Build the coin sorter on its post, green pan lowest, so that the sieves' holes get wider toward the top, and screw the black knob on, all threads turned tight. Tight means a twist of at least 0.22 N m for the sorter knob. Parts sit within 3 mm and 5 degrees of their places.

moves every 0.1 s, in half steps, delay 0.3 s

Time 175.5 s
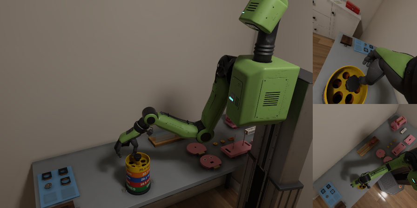C525 R471678486500600500400500494045t514521624i524580625m506580625r490540566e562657503

R474502455500484500500t504499500
R455500474t504503500
R446498499500504500500t504508500
R447498524500512500500t500512500
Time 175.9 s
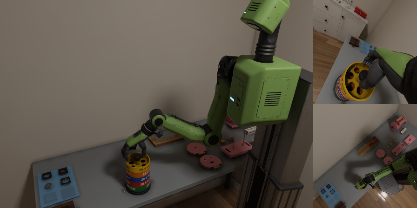C525 R478678478500600500402500482057t510508624i524580625m506580625r490540566e568658497

R465500546501518502500t494515500
R492500559501520502500t489514500
R526504553500514500500t487506500
R551502531500508500500t491500500
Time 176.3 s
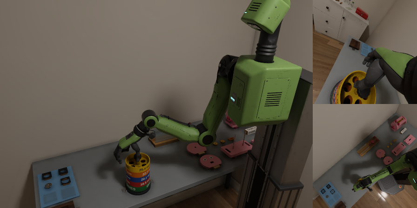C525 R469678476501600500402501483061t526504624i524580625m506580625r490540566e559656496

R556500498500498500500t495497500
R547500469500486500500t498496500
R531500464506478500500t502497500i500498500m501498500
R515500479513470502500t508497501
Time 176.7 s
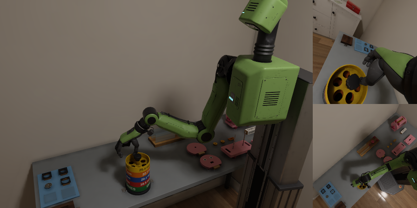C525 R472679486500600500400500493045t513520624i524580625m506580625r490540566e563657503

R508498491523462506500t507502501i500499500m501500500
R509498495530454510500t505509500i500497500m500498500r500500499
R511498495533450513500t503517498i499494499m499494499r500500497
R511498495532452516500t503525494i499489498m499489497
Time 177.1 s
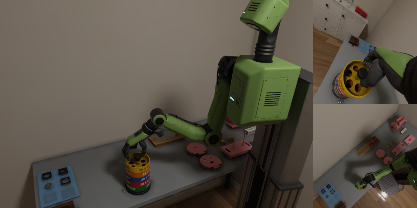C525 R479678481498600507403499475049t512515624i524579625m507579625r490540566e569658498

R511498495527460515500r500500497
R505498496521470515500t501517496i500496500m500496499r500500497
R501496496514480511500t501519495i500492499m500494499
Rt501528490i499486497m500489497r500500497
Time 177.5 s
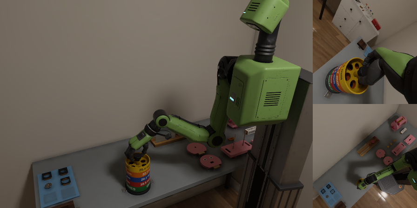C525 R482678481483595526417500444031t516525623i523571624m506571623r490540563e575659496

Rt500527490r500501497
Rt500529489i499485496m500488496
Rt500530489r500501498
Rr500501498
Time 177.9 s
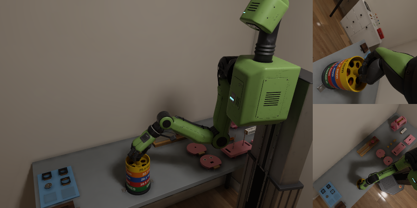C525 R482678481474591531425501434028t517527623i523570625m506569623r490541560e577659495

hold
R498498499495506497500
R496496499487518491500
R494496502477532486500
R492496502472544483500
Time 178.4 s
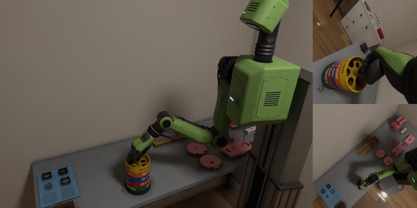C525 R482678481474591531425501434028t517527624i524570625m506569624r490542557e577659495

R493496504468548484500
R492496507467552487500
R494496508466554489500t506531489i498488497m500489497r500501499
R494496508467554493500
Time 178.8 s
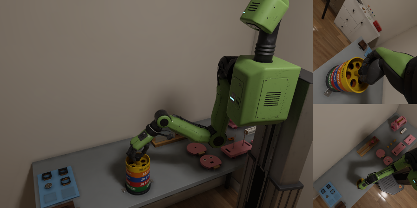C525 R482678481487597522413500450028t514526624i524569624m506569623r490542556e573659497

R496496507465552496500t509531489m499488497
R497498509465552500500
R498498509463552502500t511531488i497488496
R499498511462552507500
